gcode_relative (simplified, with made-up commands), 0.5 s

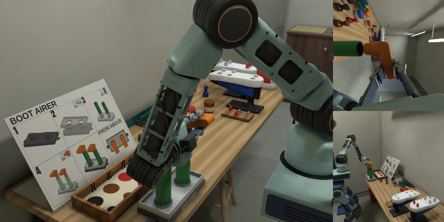R 335 26 254, 6 -100 -1, 27 1 96, 29. Base. Camera -39 795 663, 49 -77 -41, -85 -53 0

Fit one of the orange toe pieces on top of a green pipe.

G91 G1 X1.3 Y0.7 Z-10.5 A0.0 B0.0 C0.0 S14.2
